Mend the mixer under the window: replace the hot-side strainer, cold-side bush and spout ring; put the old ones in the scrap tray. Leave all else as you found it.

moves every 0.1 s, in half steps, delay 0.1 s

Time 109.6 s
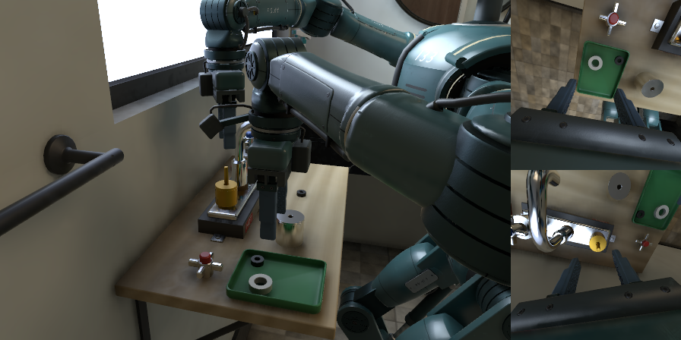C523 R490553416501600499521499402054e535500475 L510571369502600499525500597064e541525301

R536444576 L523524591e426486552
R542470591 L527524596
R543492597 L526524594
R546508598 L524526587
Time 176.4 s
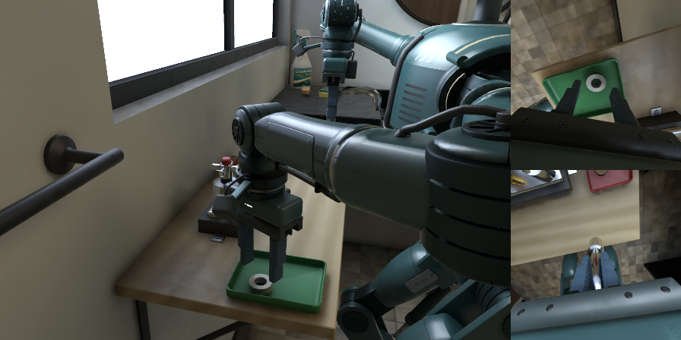C523 R545555462501600500524500597017e559506536 L506591367502600500429502570049e539525301

L500532500
L500518500
hold
hold
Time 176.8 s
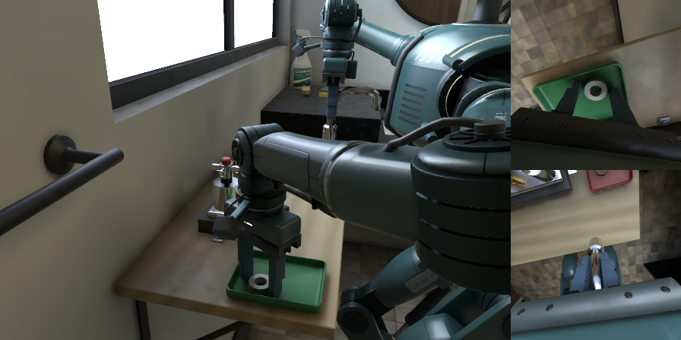C523 R545555462501600500524500597017e559506536 L506597367502600500429502570049e538527302

L500498500500500502478
hold
L500500500
hold
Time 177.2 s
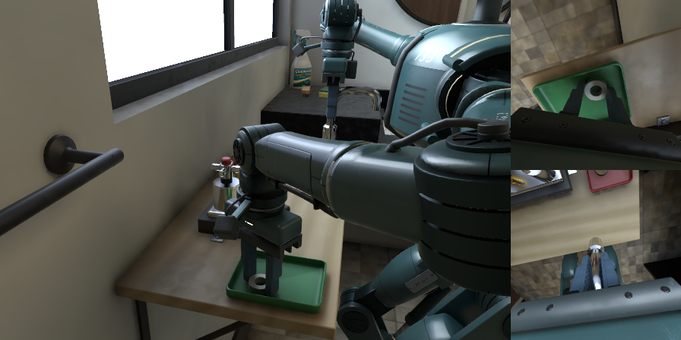C523 R545555462501600500524500597017e559506536 L506597367501600500429501570035e538527302

hold
hold
L500476500
L500448500
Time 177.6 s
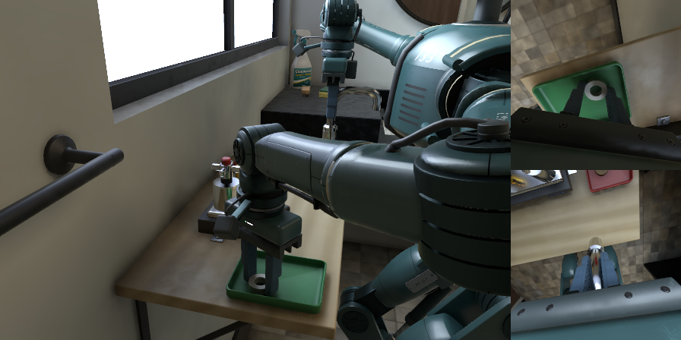C523 R545555462501600500524500597017e559506536 L506596367501600500429501570035e538527302

L500422502
L499406506
L497398521
L494404536e465458527
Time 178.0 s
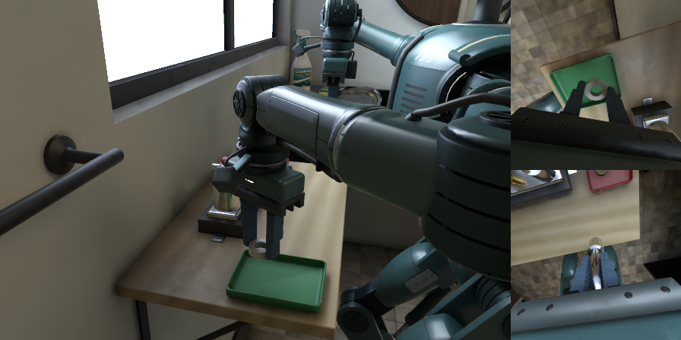C523 R545555462501600500524500597017e559506536 L505578368501600500429501570035e540524301

L493424547500510498500e457456535
L493446549500520498500e455470537
L491466549500530500500e459474536
L490476552500536500500e460478538
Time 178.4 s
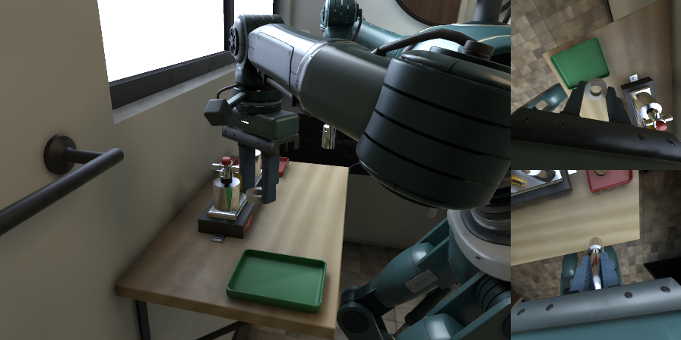C523 R545555462501600500524500597017e559506536 L504564377502600499434502575035e531516308

L489482560502538500500e456480547
L487486569502536500500e453480554
L487486577500536500500
L486488581500538500500
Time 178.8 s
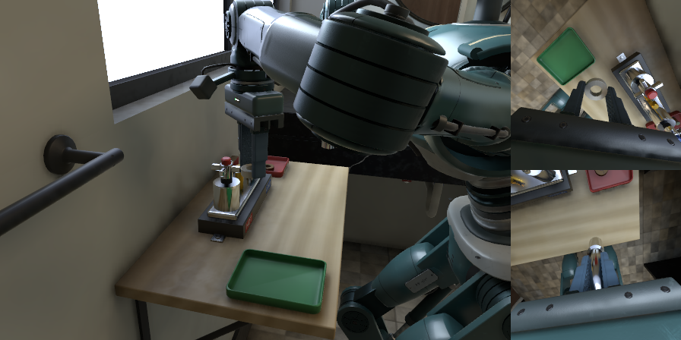C523 R545555462501600500524500597017e559506536 L501559392502600499460502592035e522511318

L485488584502538500500
L484488582502536500500
L486488581502536501500
L488490579502538501500e474486572
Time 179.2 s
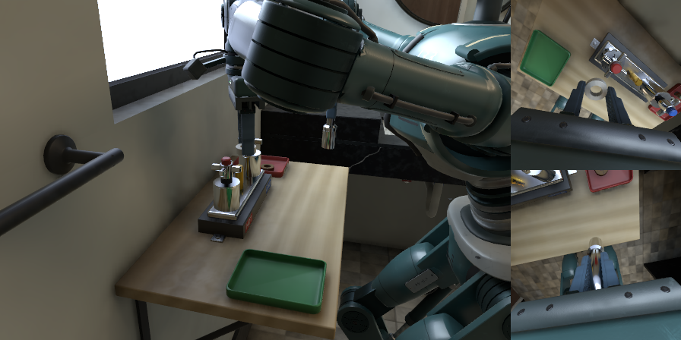C523 R545555462501600500524500597017e559506536 L498557410502600499488501599035e512508335

L489494566500538500500
L490500554500536500500
L491510549502532500500
L491524549502526501500
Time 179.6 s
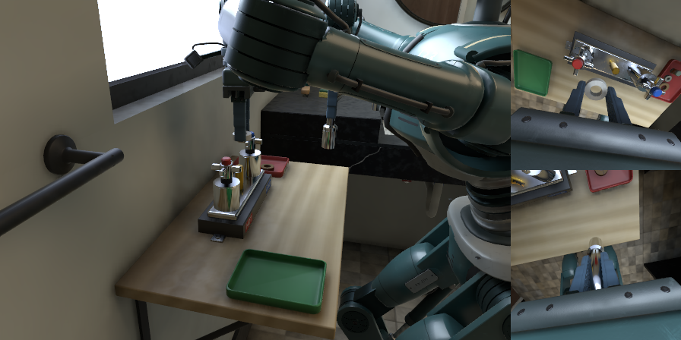C523 R545555462501600500524500597017e559506536 L496556424502600499516501599035e507507349

L491550547500516502500
L491572541
L495568524
L498550509
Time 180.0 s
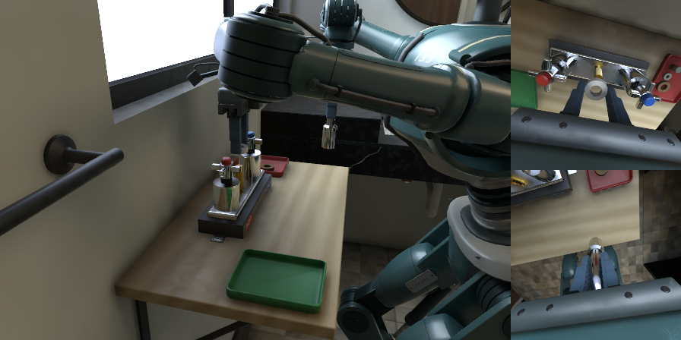C523 R545555462501600500524500597017e559506536 L495566433501600499526501597035e504512359

L500524500
hold
hold
L500500500
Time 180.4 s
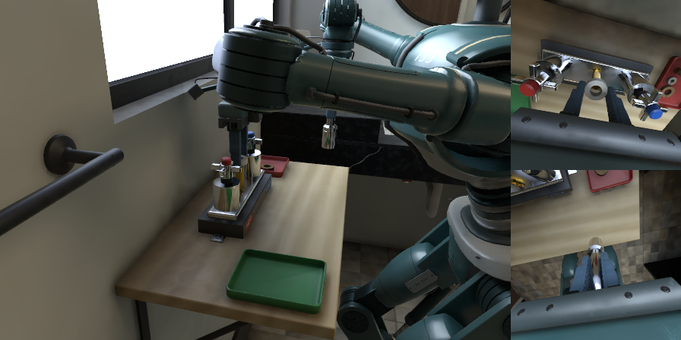C523 R545555462501600500524500597017e559506536 L495572434501600499525500597035e503515360

hold
L498506500
L498512499
L500518498
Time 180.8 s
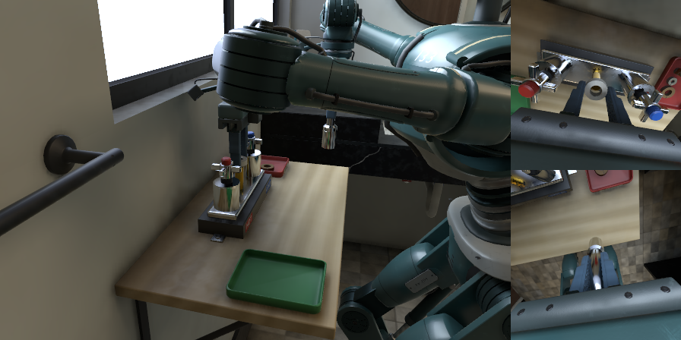C523 R545555462501600500524500597017e559506536 L494573434501600499525500597035e503515360

L500518500
L500514500
hold
hold
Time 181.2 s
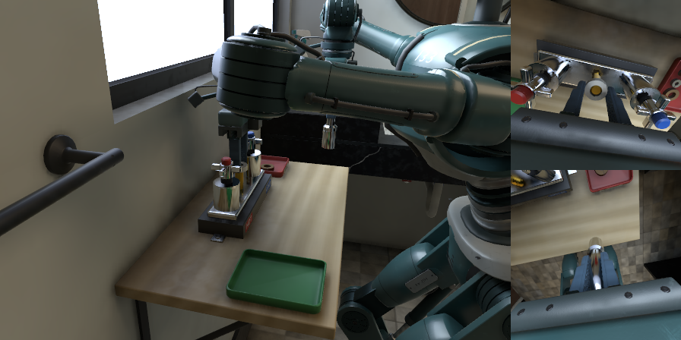C523 R545555462501600500524500597017e560506536 L495576434501600499525500597035e502517360

hold
L498516500
L498532500e499508502
L498544499
